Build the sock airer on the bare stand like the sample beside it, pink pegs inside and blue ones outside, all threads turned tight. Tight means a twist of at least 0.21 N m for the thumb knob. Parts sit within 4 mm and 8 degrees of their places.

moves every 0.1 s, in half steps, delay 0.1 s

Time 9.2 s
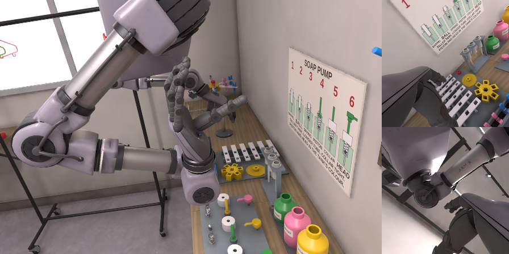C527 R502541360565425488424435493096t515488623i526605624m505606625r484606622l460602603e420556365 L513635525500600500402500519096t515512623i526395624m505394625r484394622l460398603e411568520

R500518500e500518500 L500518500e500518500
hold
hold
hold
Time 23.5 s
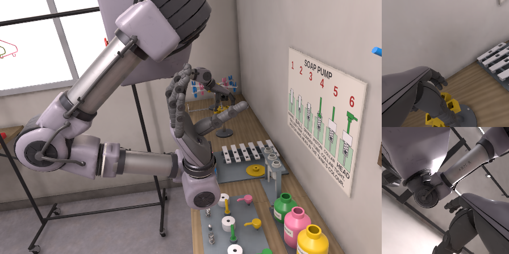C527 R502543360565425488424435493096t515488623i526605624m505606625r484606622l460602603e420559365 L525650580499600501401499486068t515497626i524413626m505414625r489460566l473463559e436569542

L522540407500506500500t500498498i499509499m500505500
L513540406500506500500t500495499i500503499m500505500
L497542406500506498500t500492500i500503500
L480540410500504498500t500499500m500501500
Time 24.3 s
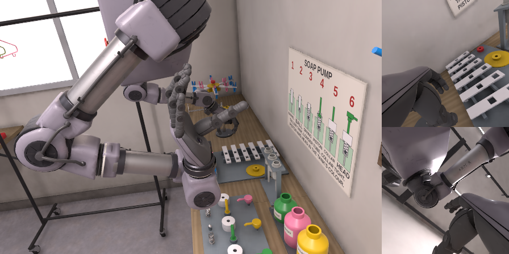C527 R502543360565425488424435493096t515488623i526605624m505606625r484606622l460602603e420559365 L520665545500600501400500493052t515489625i523422625m505422625r489460566l473462559e428584514

L463540422498506500500t500489499i500505499m500505499r500500497l500500498
L471542439t500498500i500499500m500499500r500500499l500500499
L482542464
L492540485r500500502l500500501
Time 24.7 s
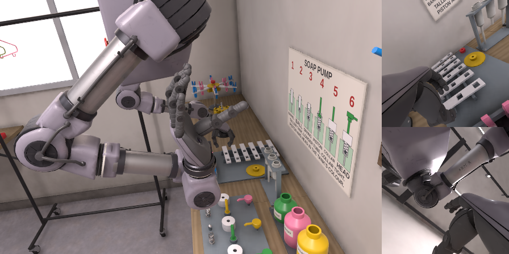C527 R502543360565425488424435493096t515488623i526605624m505606625r484606622l460602603e420559365 L513674532500600500400500496047t515484624i523422625m505422625r489460565l473462559e426586502

L500524500r500500501
hold
L500502500
hold
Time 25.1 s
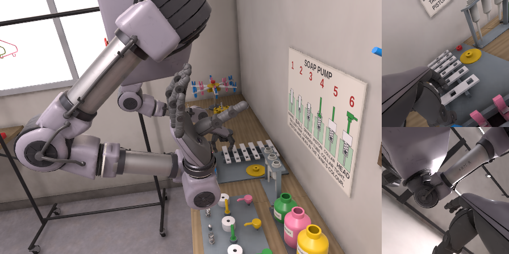C527 R502543360565425488424435493096t515488623i526605624m505606625r484606622l460602603e420559365 L513677532500600500400500496050t515485625i523421625m505421625r489460566l473462559e427587501

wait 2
L500506500
L502514500
L502514500
L500510500
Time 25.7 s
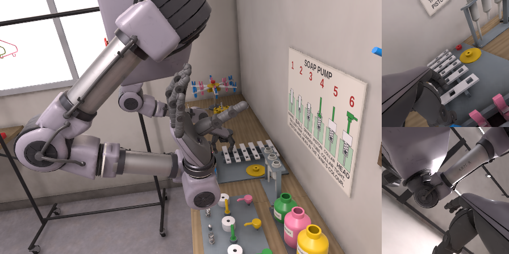C527 R502543360565425488424435493096t515488623i526605624m505606625r484606622l460602603e420559365 L514679532500600500400500496050t515485625i523421625m505421625r489460566l473462559e429588501

hold
hold
hold
L498502500t500496500i500504500m500504500
L496504498t500492500i499507500m500507500
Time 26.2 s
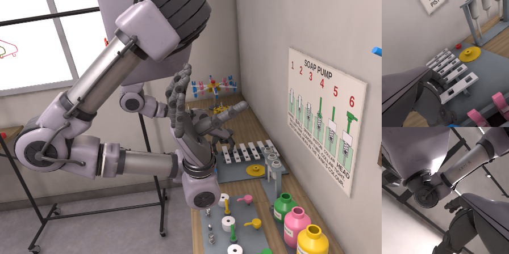C527 R502543360565425488424435493096t515488623i526605624m505606625r484606622l460602603e420559365 L513680532500600500400500496049t515485625i523421625m505421625r489460566l473462559e429588501

Lt500489500i499510500m500510500
L500502500t500489500i499511500m500511500
Lt500489500i499511500m500511500
Lt500497499i500503499m500502499
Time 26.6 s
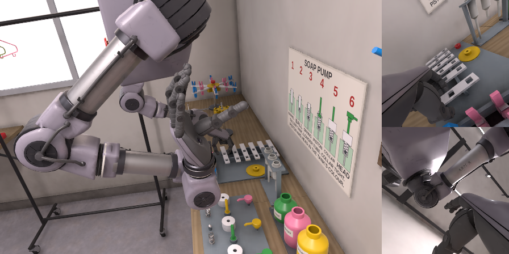C527 R502543360565425488424435493096t515488623i526605624m505606625r484606622l460602603e420559365 L513681531500600500400500496026t515473625i522432626m505433625r489460566l473462559e429588501

Lt501487496i499507498m500507497r500500498l500500499
Lt502476491i499512496m500511495r500500497l500500497
L500500500t503471488i499516495m500515494r500500497
Lr500500497
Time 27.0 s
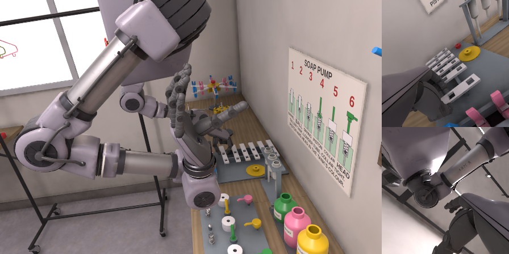C527 R502543360565425488424435493096t515488623i526605624m505606625r484606622l460602603e420559365 L513681531500600500400500496017t515468623i522436625m505437624r489460564l473462557e429588501

Lt504472488r500500497l500500498
Lt504473489i499515495r500500497l500500498
Lt504474490r500500497l500500498
Lt503476491i499514496m500513495r500499497l500499498
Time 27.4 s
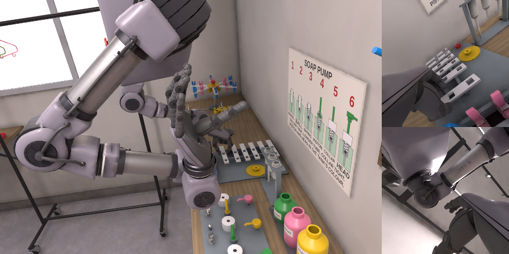C527 R502543360565425488424435493096t515488623i526605624m505606625r484606622l460602603e420559365 L513681531500600500400500496016t515468623i522436625m505437624r489460560l473462555e429588501

Lt503477492i499513496m500511496l500499498
Lt503479492i499512496r500499498l500499498
Lt503480493i499511496m500510496r500499498l500499498
Lt502482494i499510497m500509496
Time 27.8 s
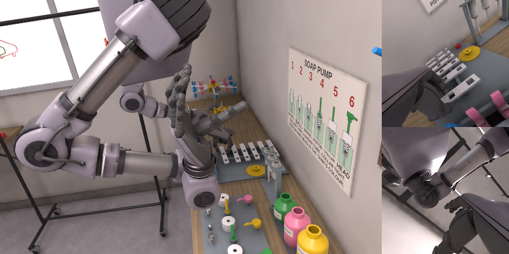C527 R502543360565425488424435493096t515488623i526605624m505606625r484606622l460602603e420559365 L513681531500600500400500496017t515468624i522437625m505437625r488459557l473461552e429588501

L500498500t502483494r500499499l500499499
L500480500r500499499l500499499
L498460502500502500500
L495446513500508500500
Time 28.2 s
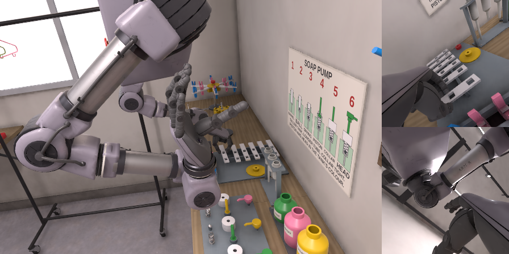C527 R502543360565425488424435493096t515488623i526605624m505606625r484606622l460602603e420559365 L513676532500600500400500496017t515469624i522437625m505437625r488457555l472460551e427586502

L497440527500514500500t502480493i499511496
L493442547500526500500
L491450559498536500500
L489452566498540500500t503479493m500510496
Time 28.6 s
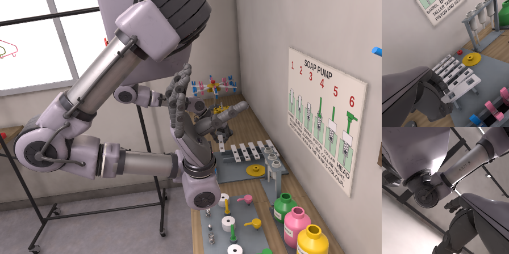C527 R502543360565425488424435493096t515488623i526605624m505606625r484606622l460602603e420559365 L511665540500600500401500514017t515468624i522437625m505437625r488457555l472460551e422579518

L490452568498540500500
L490454568498538500500
L488454572500540500500
L490454570500540500500
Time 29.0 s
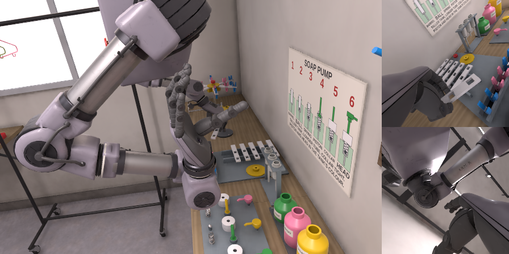C527 R502543360565425488424435493096t515488623i526605624m505606625r484606622l460602603e420559364 L509655554500600500409500541017t515468624i522437625m505437625r488457555l472460551e424564540

L490454568498540500500
L490452568498540500500
L490454568498540500500
L490454568498540500500
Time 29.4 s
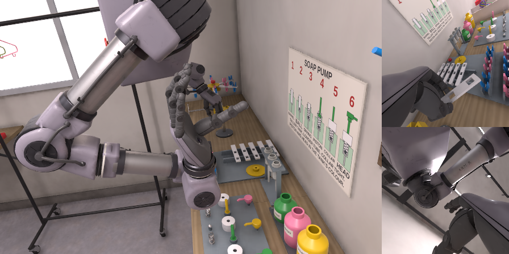C527 R502543360565425488424435493096t515488623i526605624m505606625r484606622l460602603e420559365 L507646568500600500424500565017t515468624i522437625m505437625r488457555l472460551e432553554

L490458570498540500500
L490470570500536502500
L489484566500534502500
L491508547500524502500
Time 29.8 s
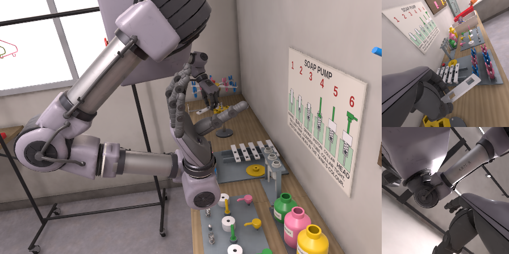C527 R502543360565425488424435493096t515488623i526605624m505606625r484606622l460602603e420559365 L505639583500600499444501583017t515468624i522437625m505437625r488457555l472460551e442554557

L495526525500514502500t502480493
L497526506500506502500
L500514502
L500506502
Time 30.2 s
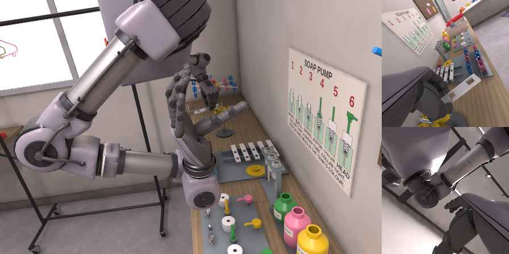C527 R502543360565425488424435493096t515488623i526605624m505606625r484606622l460602603e420559365 L504643586499600499450501587017t515469624i522437625m505437625r488457555l472460551e449559554

hold
hold
L500500500
hold
hold
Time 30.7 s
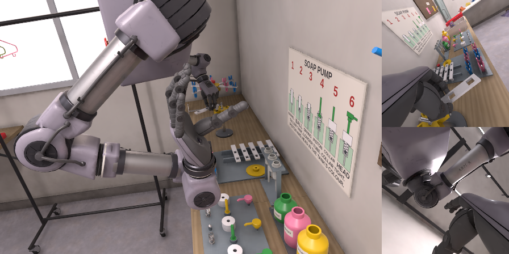C527 R502543360565425488424435493096t515488623i526605624m505606625r484606622l460602603e420559365 L504643586499600499450500587017t515469624i522437625m505437625r488457555l472460551e449560554

hold
L502502498498500504500
L502506498497500506500
L502508498
L500506500m500511495
L496506500
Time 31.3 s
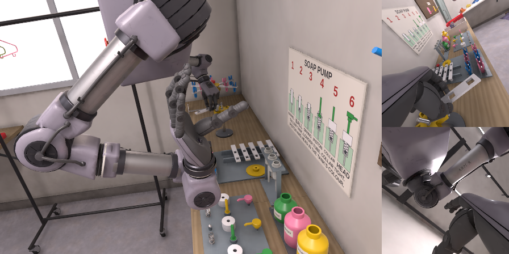C527 R502543360565425488424435493096t515488623i526605624m505606625r484606622l460602603e420559365 L504644586496600498450500586017t515469624i522437625m505437625r488457555l472460551e452561553

L498508500
L500510500502500498500
L502510500
L500512500
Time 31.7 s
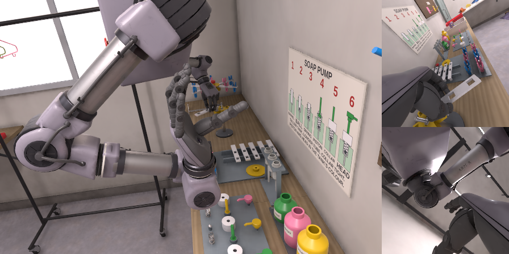C527 R502543360565425488424435493096t515488623i526605624m505606625r484606622l460602603e420559365 L504646586497600498450500587017t515469624i522437625m505437624r488457555l472460551e453562553

L500512500
L500512500502500498500
L500512500
L500512500
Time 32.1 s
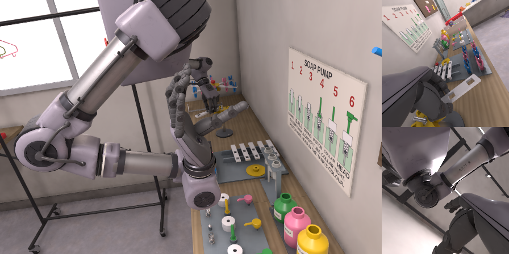C527 R502543360565425488424435493096t515488623i526605624m505606625r484606622l460602603e420559365 L504648586498600499450500587017t515469624i522437625m505437624r488457555l472460551e454564552

L502508500
hold
hold
hold
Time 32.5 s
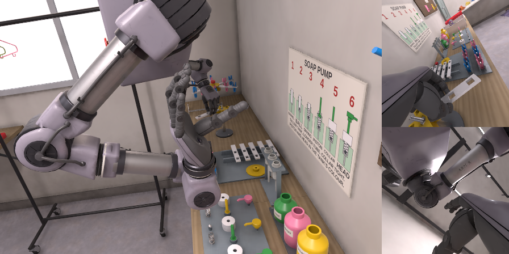C527 R502543360565425488424435493096t515488623i526605624m505606625r484606622l460602603e420559365 L504650586498600499450500587017t515469624i522437625m505437624r488457555l472460551e455564551

hold
Lt501486496i499507498m500507497
L500498500t500497499i500502499m500502499
Lt500501500i500499500m500499500
L500498502
Li500499500m500499500
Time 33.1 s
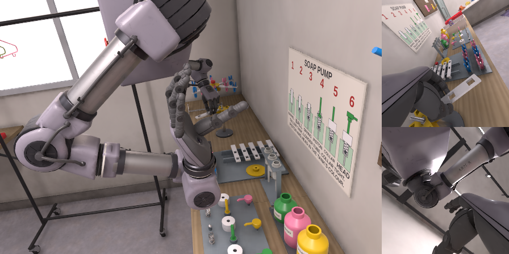C527 R502543360565425488424435493096t515488623i526605624m505606625r484606622l460602603e420559365 L504649586498600499450500587020t515471624i522436625m505436624r488457555l472460551e455564551

L500494500t500501500i500499500m500499500
L500482500t500503500i500496500m500496500
L502468496502498500500t500509500i501492500m500492500r500501504l500501503
L512466468502484498500t500511500i501490500m500489500r500501505l500501504
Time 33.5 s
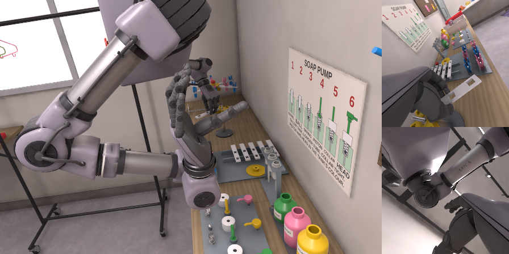C527 R502543360565425488424435493096t515488623i526605624m505606625r484606622l460602603e420559365 L505647586498600499450500586025t515473624i522433625m505433625r488457555l472460551e451562553

L523474435500468498500t500512500i501489500m500489500r500500506l500501504
L531494406498454500500t500507500r500501506l500501505
L538512393498446498500r500501505
L538538393500442498500r500502504l500501504
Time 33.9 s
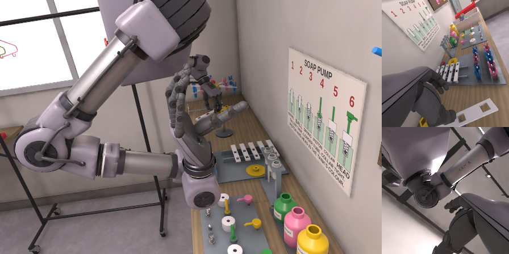C527 R502543360565425488424435493096t515488623i526605624m505606625r484606622l460602603e420559365 L509643572498600500431498572049t515485624i523421625m505421625r489459563l473461557e435555553

L536556397500442496500r500501502
L537568403500442496500
L536572407502444498500
L534572412502444498500
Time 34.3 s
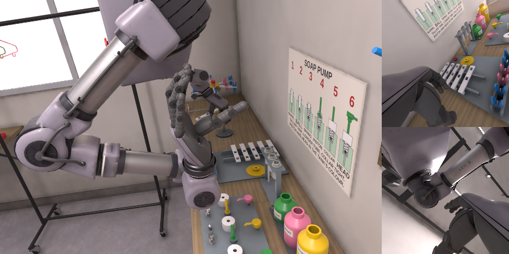C527 R502543360565425488424435493096t515488623i526605624m505606625r484606622l460602603e420559365 L517655552499600499408500538050t515485624i523421625m505421625r489460566l473462559e428573533

L535570415502446498500
L530570424502452500500
L525566435502460500500
L516558462502476500500
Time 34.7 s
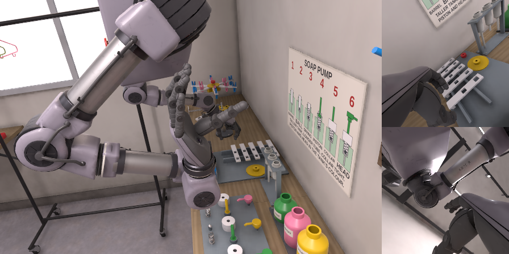C527 R502543360565425488424435493096t515488623i526605624m505606625r484606622l460602603e420559365 L523669535500600499400500503050t515485624i523420625m505421625r489460566l473462559e433588505

L504546485
L500526500
L500512500
hold
